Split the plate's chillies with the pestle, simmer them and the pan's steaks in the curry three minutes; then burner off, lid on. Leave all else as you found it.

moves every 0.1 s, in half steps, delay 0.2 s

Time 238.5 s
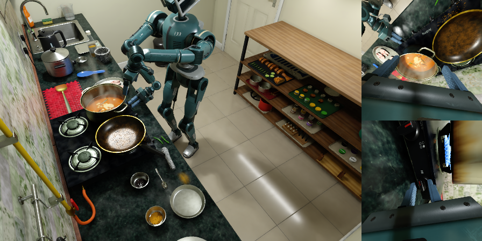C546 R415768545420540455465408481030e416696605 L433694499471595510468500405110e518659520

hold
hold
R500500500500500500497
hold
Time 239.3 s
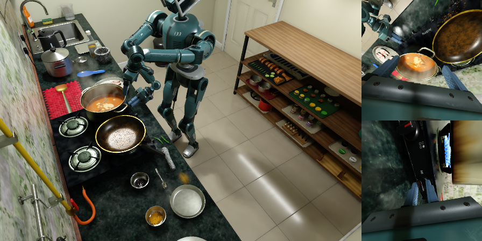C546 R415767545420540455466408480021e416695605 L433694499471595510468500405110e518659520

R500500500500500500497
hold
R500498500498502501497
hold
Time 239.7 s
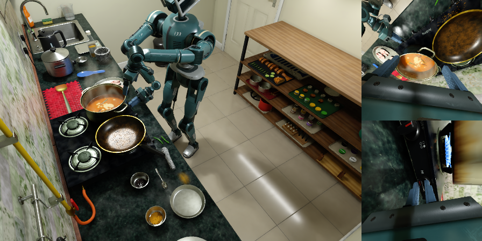C546 R415768545420540455465408480015e416695605 L433694499471595510468500405110e518659520

R500498500500500500497
hold
hold
hold
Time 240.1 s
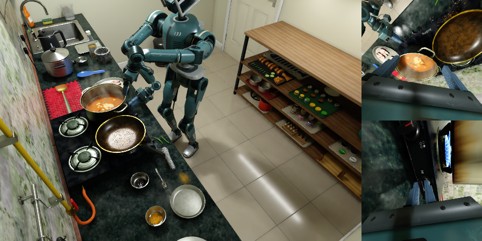C546 R415768545420540455465408480015e416696605 L433694499471595510468500405110e518659520

hold
R499496498
hold
hold
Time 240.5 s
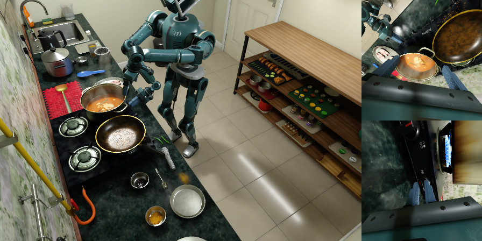C546 R415768545420540455465408480015e416696605 L433694499471595510468500405110e518659520

R499496498511494506500
R499496498523488514500
R499496498539480524500
R497496500552474532500e506488495
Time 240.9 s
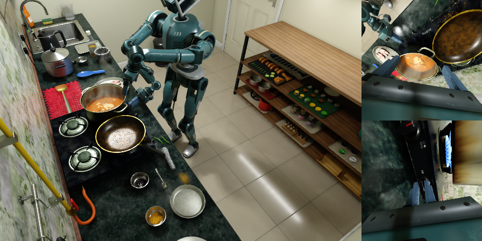C546 R415768545420540455468409475015e417694605 L433694499471595510468500405110e518659520

R497496500557470535500e503492497
R496496498557470535500e502496499
R495496497557470535500e500500500
R495496497556470537497e500500500
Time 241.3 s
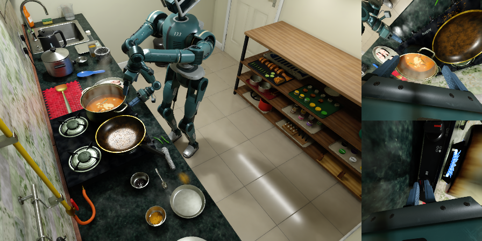C546 R416768545420541455495421438014e418693604 L433694499471595510468500405110e518659520

R493494495556470537500e502498499
R493494495554472535497e502498499
R493494495546478529500e498500501
R493496495532482522497e493504504
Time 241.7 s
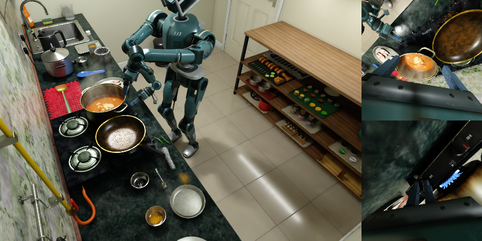C546 R416768546420540455526455414013e418693604 L433694500471595510468500405110e518659520

R493496495517490514500e493504504
hold
R495496494501500502497
hold
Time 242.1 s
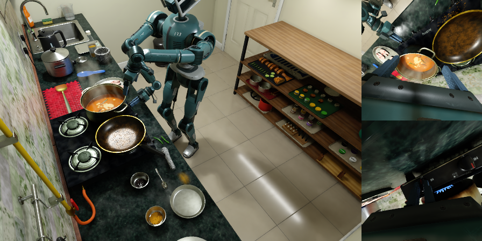C546 R416768546420540455539477411012e417694604 L433694499471595510468500405110e518660520

R500500500500500500500
hold
hold
hold
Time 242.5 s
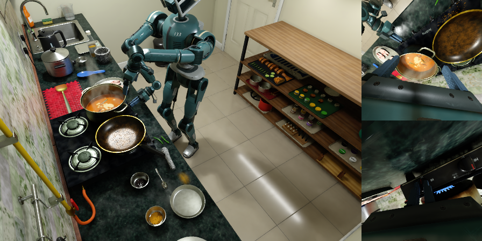C546 R416768546420541455539477411012e417694604 L433694499471595510468500405110e518659520

R500500500500500500518
hold
hold
hold
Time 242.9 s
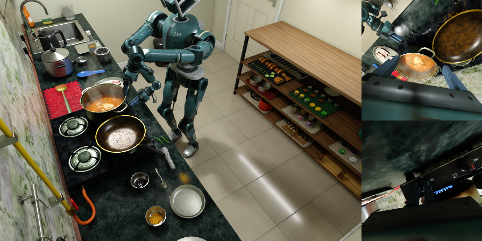C546 R416768546420540455539477411022e417694604 L433694499471595510468500405110e518659520

R501500502
R519490510500500503500
R540476521
R553470528
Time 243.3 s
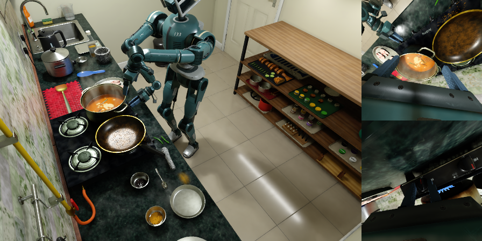C546 R416767546420540455539477411030e418693604 L433694499471595510468500405110e518659520

R553470531
R535480522
hold
R500500500
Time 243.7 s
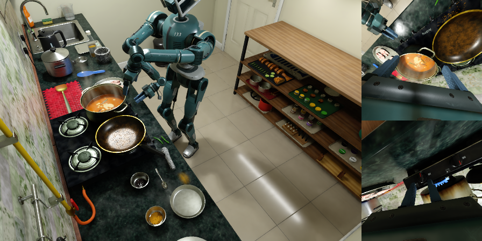C546 R427762552420540455540478411030e420691602 L433694499471595510468500405110e518659520

hold
hold
hold
hold
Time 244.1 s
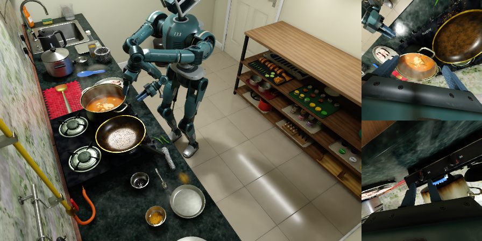C546 R428761552420539455539478411030e420691602 L433694499471595510468500405110e518659520

R500502500
hold
hold
hold
